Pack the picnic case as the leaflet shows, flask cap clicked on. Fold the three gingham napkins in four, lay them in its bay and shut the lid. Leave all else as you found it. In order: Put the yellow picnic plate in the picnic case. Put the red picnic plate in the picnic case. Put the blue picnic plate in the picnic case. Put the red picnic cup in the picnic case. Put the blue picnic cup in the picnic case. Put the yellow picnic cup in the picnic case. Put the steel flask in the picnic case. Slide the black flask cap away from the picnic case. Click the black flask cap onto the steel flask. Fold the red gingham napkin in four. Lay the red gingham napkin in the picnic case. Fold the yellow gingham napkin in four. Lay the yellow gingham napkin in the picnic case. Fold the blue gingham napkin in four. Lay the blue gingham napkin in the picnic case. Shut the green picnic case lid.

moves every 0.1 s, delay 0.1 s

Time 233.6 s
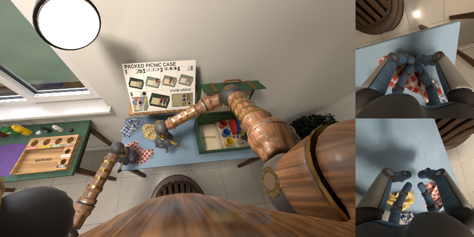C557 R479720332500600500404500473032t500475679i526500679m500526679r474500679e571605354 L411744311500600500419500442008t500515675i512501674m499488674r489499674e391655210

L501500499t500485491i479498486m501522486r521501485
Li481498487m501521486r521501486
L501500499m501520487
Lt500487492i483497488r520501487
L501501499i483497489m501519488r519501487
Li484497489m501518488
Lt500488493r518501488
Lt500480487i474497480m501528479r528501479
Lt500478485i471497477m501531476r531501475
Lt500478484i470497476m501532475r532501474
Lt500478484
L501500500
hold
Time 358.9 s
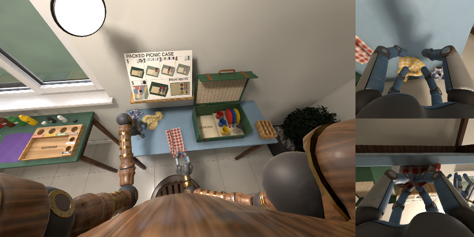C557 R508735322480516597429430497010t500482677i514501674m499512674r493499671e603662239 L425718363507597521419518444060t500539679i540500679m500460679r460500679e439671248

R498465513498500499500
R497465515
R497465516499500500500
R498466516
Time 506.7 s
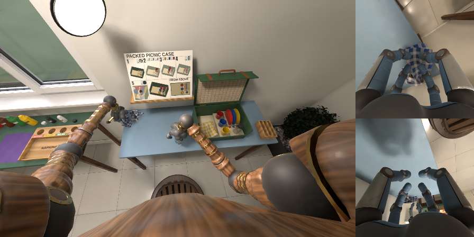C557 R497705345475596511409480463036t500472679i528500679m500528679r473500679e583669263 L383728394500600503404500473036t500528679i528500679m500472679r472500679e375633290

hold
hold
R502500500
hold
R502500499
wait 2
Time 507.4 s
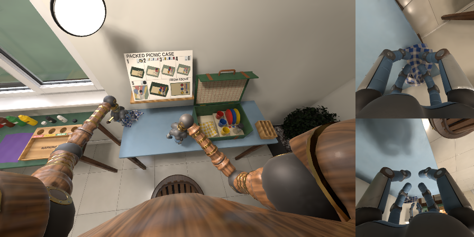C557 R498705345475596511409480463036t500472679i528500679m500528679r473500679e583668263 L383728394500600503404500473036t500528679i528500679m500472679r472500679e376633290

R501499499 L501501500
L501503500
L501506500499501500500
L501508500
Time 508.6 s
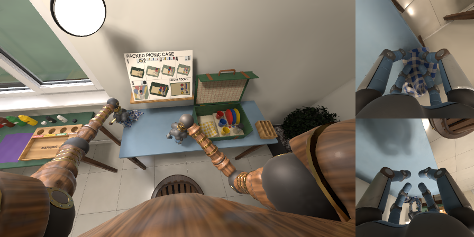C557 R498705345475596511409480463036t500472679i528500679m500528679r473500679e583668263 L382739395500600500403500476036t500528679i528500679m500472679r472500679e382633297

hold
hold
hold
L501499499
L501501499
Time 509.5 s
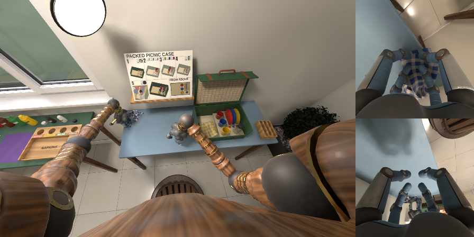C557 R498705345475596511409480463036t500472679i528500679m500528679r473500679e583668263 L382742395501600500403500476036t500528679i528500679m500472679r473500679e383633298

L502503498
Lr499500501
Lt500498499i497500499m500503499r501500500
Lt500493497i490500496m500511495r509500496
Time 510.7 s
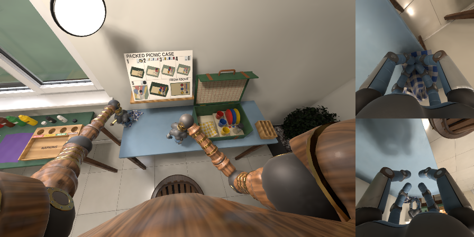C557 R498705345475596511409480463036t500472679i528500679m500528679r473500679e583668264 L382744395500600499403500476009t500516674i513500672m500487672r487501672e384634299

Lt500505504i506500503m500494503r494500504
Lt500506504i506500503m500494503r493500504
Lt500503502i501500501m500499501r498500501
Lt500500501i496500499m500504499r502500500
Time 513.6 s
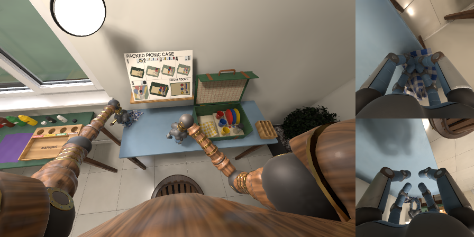C557 R498705345475596511409480463036t500472679i528500679m500528679r473500679e583668263 L382742395500600499403500476001t500512673i511499673m500491671r491502671e384634298

L501486499r527498479
L500485499
L501485499
L501486499
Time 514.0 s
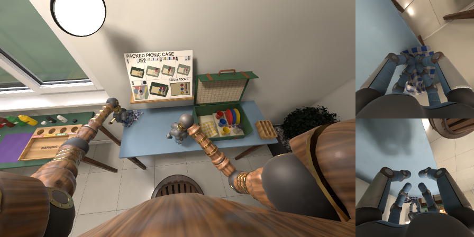C557 R498705345475596511409480463036t500472679i528500679m500528679r473500679e583668263 L382736395500600500403500476001t500512673i511499673m500491671r491502672e381633296

L501486499
L501485499
L501486499
L501488499
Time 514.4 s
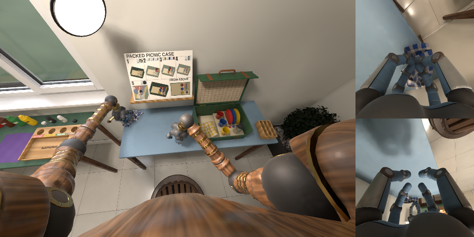C557 R498705345475596511409480463036t500472679i528500679m500528679r473500679e583668263 L382731395500600500403500476001t500512673i511499673m500491671r491502672e379633294

L501489499
L500492499
L500494499
hold
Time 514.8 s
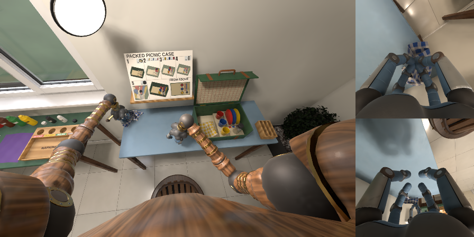C557 R498705345475596511409480463036t500472679i528500679m500528679r473500679e583668263 L382727395500600500403500476001t500512673i511499673m500491671r491502672e377632294

hold
hold
hold
L503496498501500500500
L504493497502500500500
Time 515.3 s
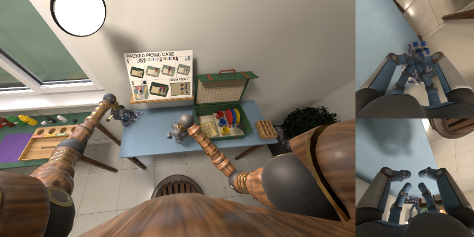C557 R498705345475596511409480463036t500472679i528500679m500528679r473500679e583668263 L382726395501600500403500476001t500512673i511499673m500491671r491502672e377632294

L505491495502501500500e495500494
L506489494502502500500e494500492
L507486492503502499500e494502488
L509483491504502499500e494504485
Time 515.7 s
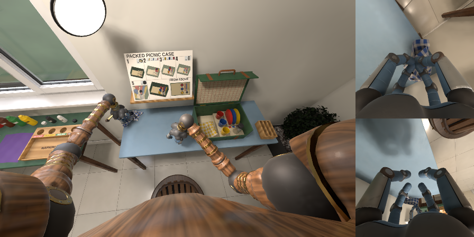C557 R498705345475596511409480463036t500472679i528500679m500528679r473500679e583668263 L384723393501600503402501478001t500512673i511499673m500491671r491502672e375633289

L511481490504503499500e493505483
L512480488504504499500
L512478488504504499500
L512478487504504499500
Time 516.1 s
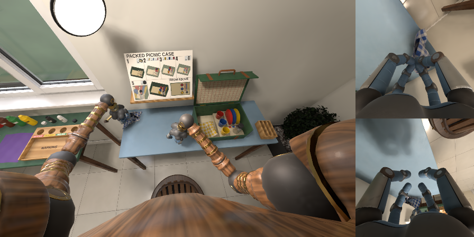C557 R498705345475596511409480463036t500472679i528500679m500528679r473500679e583668264 L389714389502599510401504483001t500512673i511499673m500491671r491502672e371635280

L512480487504504499500
L512480486504504499500
L512481485503505500500
L512481485503505500500
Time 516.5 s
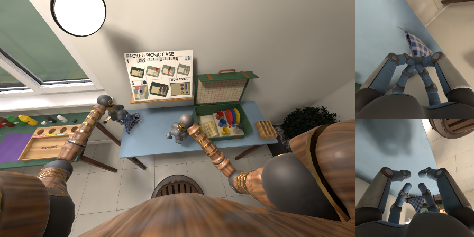C557 R498705345475596511409480463036t500472679i528500679m500528679r473500679e583668264 L394705384504599516401506490001t500512673i511499673m500491671r491502672e369638271

L512481485503505500500
L512481484503505500500
L511481484503505500500
L512481484503505500500
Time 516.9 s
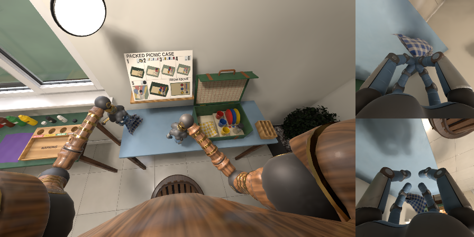C557 R498705345475596511409480463036t500472679i528500679m500528679r473500679e583669264 L398697377505598521400506498001t500512673i511499673m500491671r491502672e368640263

L512481484503506500500
L512481484503506500500
L512481484503505500500e495497487
L512482484504506501500
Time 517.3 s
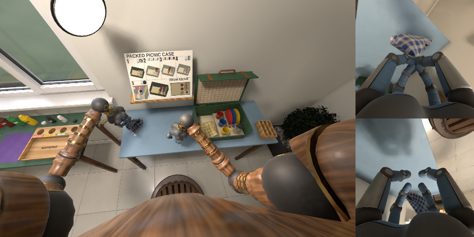C557 R498705345475596511409480463036t500472679i528500679m500528679r473500679e583669264 L403689371507596526400505507001t500512673i511499673m500491671r491502672e366640256

L512482484504507501500
L512482483503506501500
L512482483503506502500
L513482484503507502500
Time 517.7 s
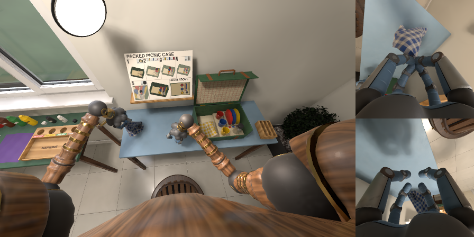C557 R498705345475596511409480463036t500472679i528500679m500528679r473500679e583669264 L408681364507595532401502516001t500512673i511499673m500491671r491502671e364640249

L512482484503508502500
L512483483503508502500
L512484484503507502500
L510486487502506502500
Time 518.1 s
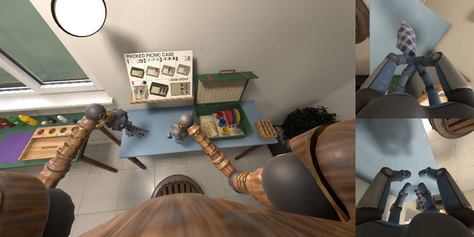C557 R498705345475596511409480463036t500472679i528500679m500528679r473500679e583669264 L413673357508593536404498527000t500511673i511500673m500492671r491502671e362638244

L509488489502505502500
L508490491502504501500
L506493493
L504495494500502500500
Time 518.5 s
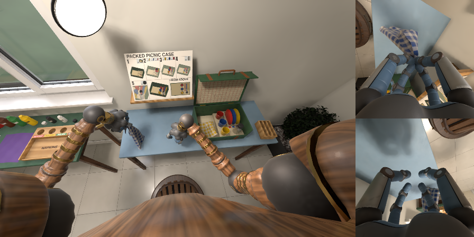C557 R498705345475596511409480463036t500472679i528500679m500528679r473500679e583669264 L416669353508592538406494533000t500511673i511499673m500492671r491501671e360636241

hold
Li470501476
hold
hold
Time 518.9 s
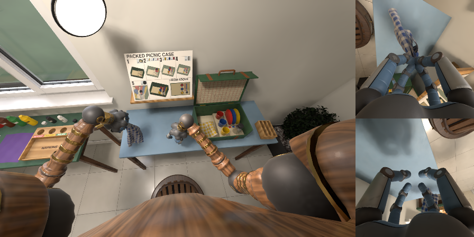C557 R498705345475596511409480463036t500472679i528500679m500528679r473500679e583669264 L417668352509592538407494535000t500511673i511499673m500491671r491501671e359636241

hold
hold
hold
hold
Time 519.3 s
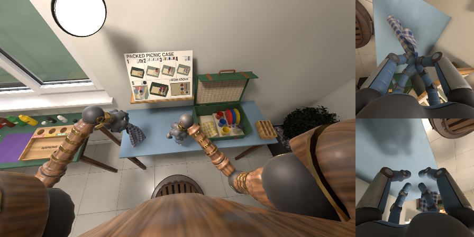C557 R498705345475596511409480463036t500472679i528500679m500528679r473500679e583669264 L417668352509592538407494535000t500511673i511499673m500491671r491501671e359636241

hold
hold
hold
hold
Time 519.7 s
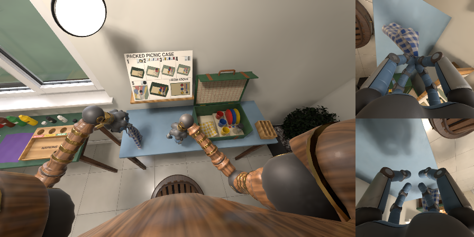C557 R498705345475596511409480463036t500472679i528500679m500528679r473500679e583669264 L417668352509592538407494535000t500511673i511499673m500491671r491501671e359636241

hold
hold
hold
hold
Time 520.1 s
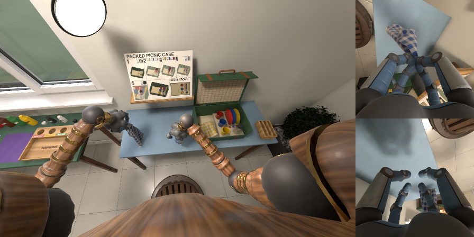C557 R498705345475596511409480463036t500472679i528500679m500528679r473500679e583669264 L417668352509592538407494535000t500511673i511499673m500491671r491501671e359636241

hold
hold
hold
hold
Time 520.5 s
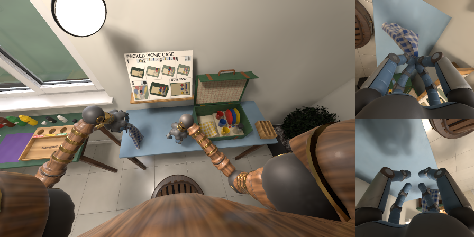C557 R498705345475596511409480463036t500472679i528500679m500528679r473500679e583669264 L417668352509592538407494535000t500511673i511499673m500491671r491501671e359636241

hold
hold
hold
hold
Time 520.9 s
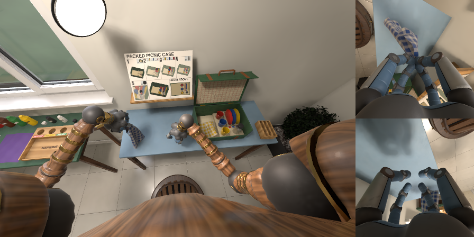C557 R498705345475596511409480463036t500472679i528500679m500528679r473500679e583669264 L417668352509592538407494535000t500511673i511499673m500491671r491501671e359636241

hold
hold
hold
hold
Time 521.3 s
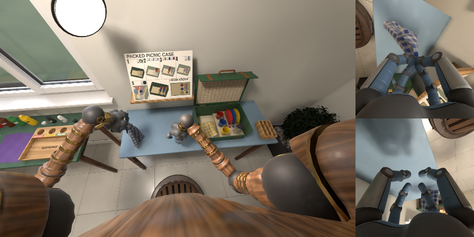C557 R498705345475596511409480463036t500472679i528500679m500528679r473500679e583669264 L417668352509592538407494535000t500511673i511499673m500491671r491501671e359636241

hold
hold
hold
hold
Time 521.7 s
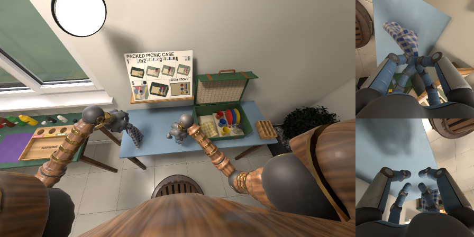C557 R498705345475596511409480463036t500472679i528500679m500528679r473500679e583669264 L417668352509592538407494535000t500511673i511499673m500491671r491501671e359636241

hold
hold
hold
hold
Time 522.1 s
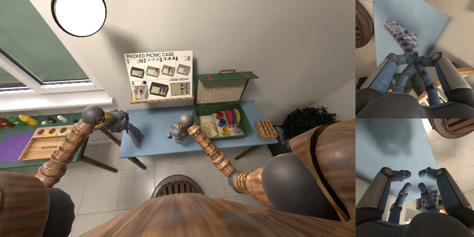C557 R498705345475596511409480463036t500472679i528500679m500528679r473500679e583669264 L417668352509592538407494535000t500511673i511499673m500491671r491501671e359636241

hold
hold
hold
hold
hold
